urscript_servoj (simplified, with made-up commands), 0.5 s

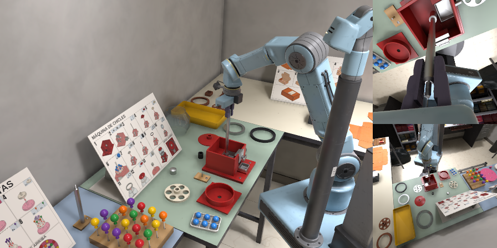R joints -69 21 -50 109 0 68 147, 434 214 263, 1 1 -100, 42 -91 0, 13. Torso joints 510. Base. Camera -616 843 918, 80 -33 -50, -38 -92 0
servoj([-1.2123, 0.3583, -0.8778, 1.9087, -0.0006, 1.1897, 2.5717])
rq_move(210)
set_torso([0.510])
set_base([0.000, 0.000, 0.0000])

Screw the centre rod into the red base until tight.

servoj([-1.2664, 0.3806, -0.9505, 1.9095, 0.0245, 1.2063, 2.8017])
rq_move(255)
set_base([0.000, 0.000, 0.0001])
